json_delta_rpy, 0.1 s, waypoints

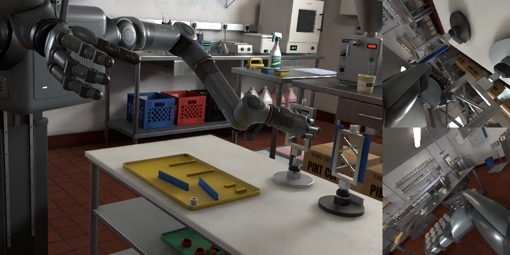R 512 -280 448, 91 32 -27, 32 -95 -3, 96, tips 17 -13 122, 29 106 123, 6 107 125, -18 107 121. L 539 618 189, 22 96 -19, -96 24 13, 7, tips 16 -37 122, 25 -61 124, 6 -60 124, -14 -43 56. Base. Camera 940 -792 528, -49 84 -25, 85 52 7

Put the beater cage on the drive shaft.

{"right": {"position": {"x": -0.6, "y": -0.9, "z": 0.1}}, "left": {"position": {"x": 1.0, "y": -1.1, "z": -11.8}, "rotation": {"roll": 0.1, "pitch": 0.4, "yaw": -0.4}, "grip": 0.00, "thumb": {"thumb_x": -2.0, "thumb_y": -24.8, "thumb_z": -11.9}, "index": {"index_x": -1.2, "index_y": 15.1, "index_z": -5.3}, "middle": {"middle_x": 0.0, "middle_y": 9.3, "middle_z": -3.9}, "ring": {"ring_x": 0.1, "ring_y": 0.1, "ring_z": 0.2}}, "base": {"forward": 0.2, "left": 0.0, "turn_left": 0.0}}
